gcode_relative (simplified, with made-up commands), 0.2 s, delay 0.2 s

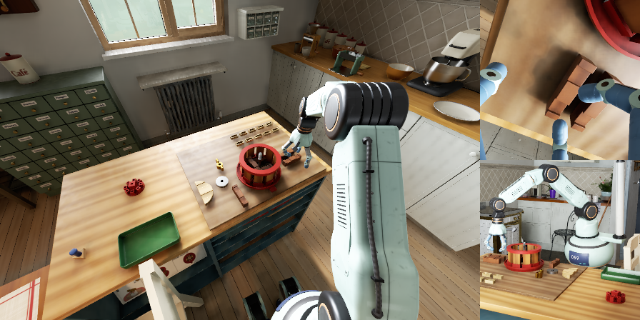R 513 -256 66, 0 0 -100, 98 17 0, 72, tips 0 -72 147, 26 15 136, -26 15 137. Base. Camera 50 184 664, 64 -22 -73, -33 -94 0

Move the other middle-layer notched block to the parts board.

G91 G1 X0.0 Y0.0 Z1.1 A0.0 B0.0 C0.0 S74.1
M100 (thumb) 0.0 6.7 0.0
M100 (index) 1.2 -0.1 -1.6
M100 (middle) -0.7 0.9 -1.9
